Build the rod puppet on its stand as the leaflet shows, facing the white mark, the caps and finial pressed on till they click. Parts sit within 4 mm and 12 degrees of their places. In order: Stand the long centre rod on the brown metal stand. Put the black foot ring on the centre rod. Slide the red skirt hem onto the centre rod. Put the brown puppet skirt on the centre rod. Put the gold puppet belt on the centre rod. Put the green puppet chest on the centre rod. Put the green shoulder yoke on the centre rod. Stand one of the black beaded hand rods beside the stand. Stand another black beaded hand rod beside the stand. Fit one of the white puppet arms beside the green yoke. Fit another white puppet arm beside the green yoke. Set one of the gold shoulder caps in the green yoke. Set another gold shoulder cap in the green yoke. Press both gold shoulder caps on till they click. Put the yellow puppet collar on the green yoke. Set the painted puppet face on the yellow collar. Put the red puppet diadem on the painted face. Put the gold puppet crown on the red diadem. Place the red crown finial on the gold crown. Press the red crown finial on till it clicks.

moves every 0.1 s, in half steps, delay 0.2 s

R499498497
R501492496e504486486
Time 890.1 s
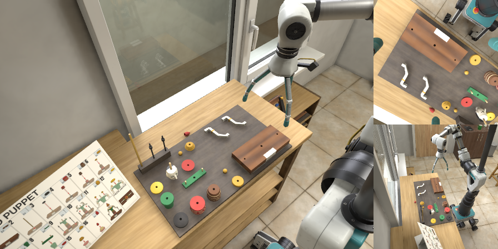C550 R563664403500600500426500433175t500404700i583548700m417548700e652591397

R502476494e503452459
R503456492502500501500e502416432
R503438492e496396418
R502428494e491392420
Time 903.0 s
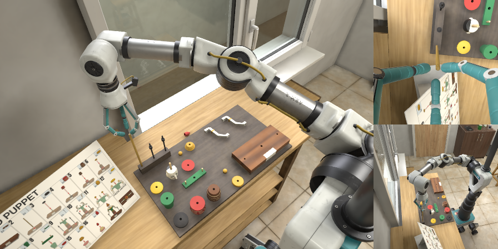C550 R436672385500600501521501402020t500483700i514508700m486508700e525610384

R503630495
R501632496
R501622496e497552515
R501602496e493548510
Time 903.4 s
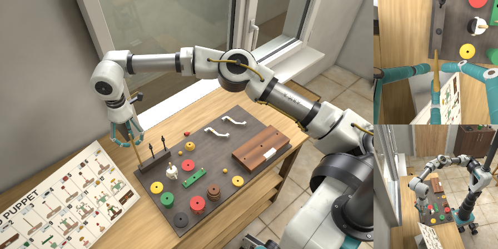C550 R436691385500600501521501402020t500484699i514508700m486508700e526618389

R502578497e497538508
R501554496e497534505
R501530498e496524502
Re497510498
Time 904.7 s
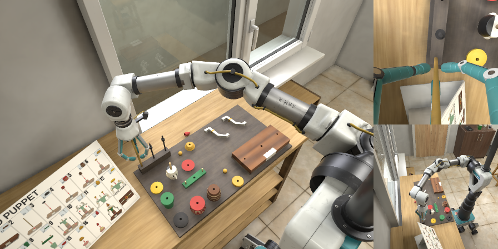C550 R436709385500600500521500402020t500484699i514508700m486508700e525625390

R499514497
R501514496
R499498497
hold
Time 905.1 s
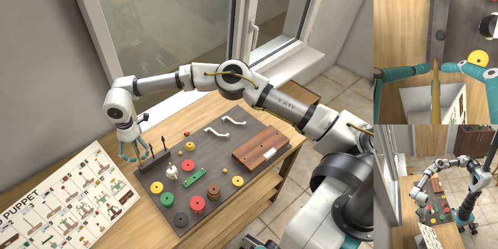C550 R436711385500600500521500402020t500484699i514508700m486508700e525626391

hold
hold
R501498496
hold
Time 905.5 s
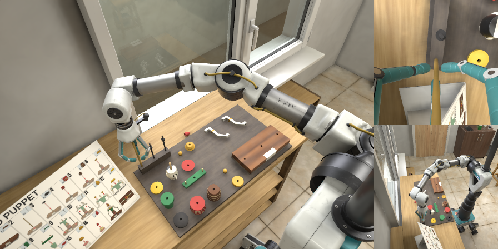C550 R436711385500600500521500402020t500484699i514508700m486508700e525626390

Ri499500500m501499500
Rt500505500i495497500m505497500
hold
Rt500505500i495497500m505497500
Rt500505500i495497500m505497500
Rt500505500i495497500m505497500
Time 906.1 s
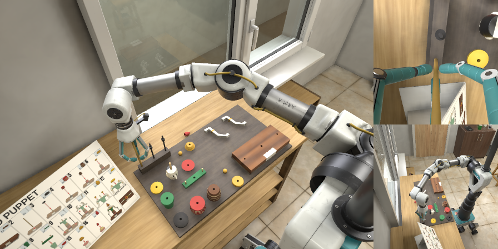C550 R436711385500600500521500402010t500488699i510506700m490505700e525626390

Rt500501500i498499499m502499499
Rt500504498i493496497m507496497
Rt500508496i488493494m512494494
Rm511494495
Rt500506498i490494496m509495496
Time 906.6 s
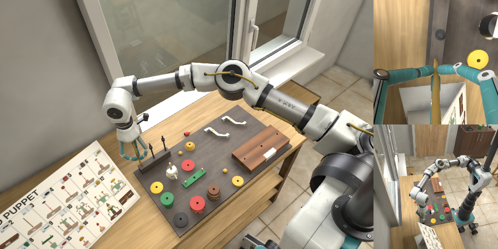C550 R436711385500600500521500402004t500492699i508504700m493504700e525626390

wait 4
R499484497
R499464497
R511438498
R529420500
R567424508500504500500
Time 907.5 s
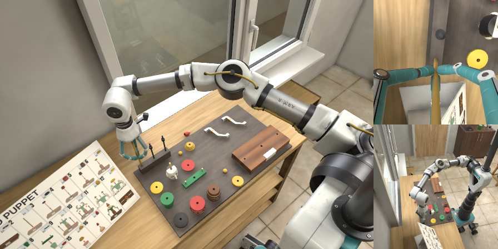C550 R436708385500600500521500402003t500492699i508504700m493503699e526624390

R610444515500512500500
R645468519498520499500
R665484522498526499500
R672492522498530499500t500507497i489493495m510495496
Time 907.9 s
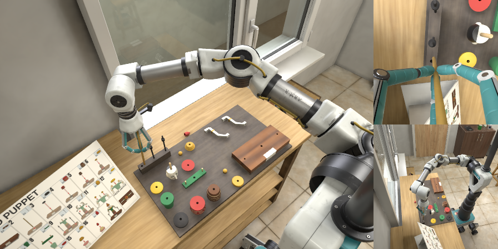C550 R447697387499600501518501402003t500491699i507504700m493503699e539613401

R672496522499532497500t500508497i488493494m512494495e648460573
R673498521499532497500t500509497i487492494e649466562
R672498519499532497500e651470551
R670498521499532497500m512493495
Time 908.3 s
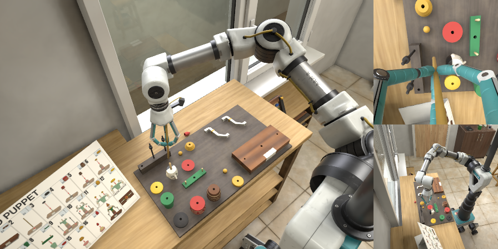C550 R474696391499600501502501400003t500492699i507504700m493503699e563606414

R672498522499532497500
R672498522498532496500
R672498522499532497500
R670498521499532497500e674518512
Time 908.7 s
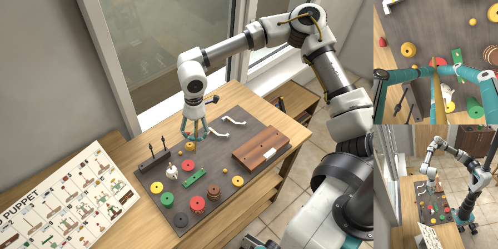C550 R501696395499600501485501401003t500492699i507504700m493503699e588603420

R670498521499532497500e680524499
R667498519499532497500e681552494
R660500519499530497500e678572488
R644502518499526497500
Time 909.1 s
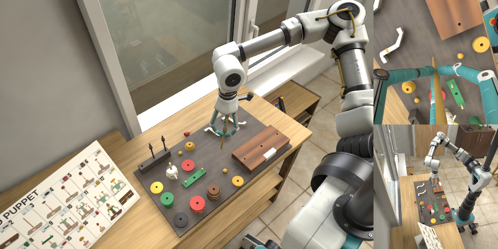C550 R525696399499600501470500405003t500492699i507504700m493503699e609604421

R626504516499520497500
R600506511
R574510508e585566477
R547510505t500507498i489493496m510495496e553552485
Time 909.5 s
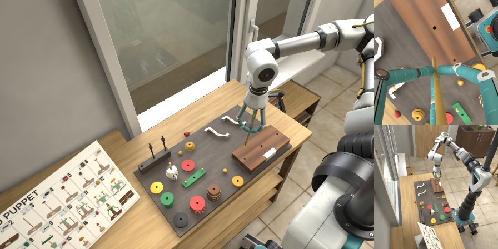C550 R552697402499600500455500411003t500492699i507504700m493503699e641618417

Rt500506498i491494496m508496497
R510502499
hold
R501498496
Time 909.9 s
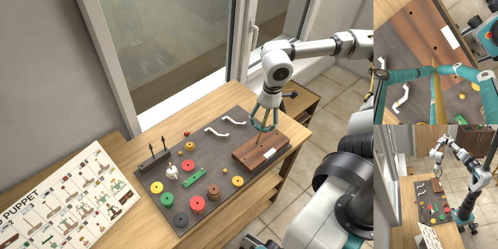C550 R559698403500600500453500411003t500491699i507504700m493503699e647624416

hold
hold
R504498498498500496500
R508500498497500493500
R510502499494500491500
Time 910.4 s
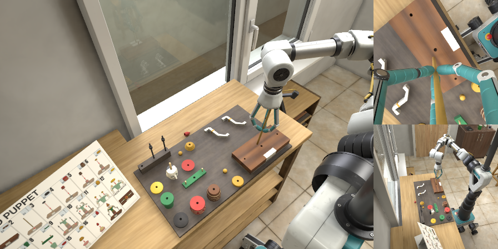C550 R560699403501600500454500411003t500491699i508504700m493503699e647624416

R513502499495500489500
R511502498494500491500
R508504498
R504506498
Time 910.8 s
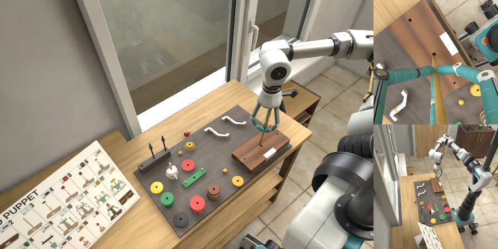C550 R562699403506600497454500411003t500491699i508504700m493503699e646624416

R501508498
R499510497
R499512497
R499514497
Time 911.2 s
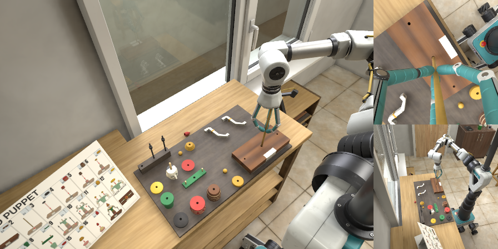C550 R563701404507600496453499411003t500491699i508504700m493503699e646624417

R499514497
R499514497
R499512497
R501512496
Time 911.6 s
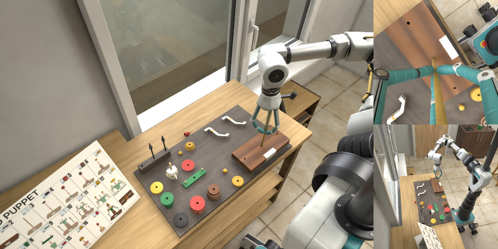C550 R563703404507600496454499411003t500491699i508504700m493503699e645625417

R501514496
R501514496
R499514497
R499512497
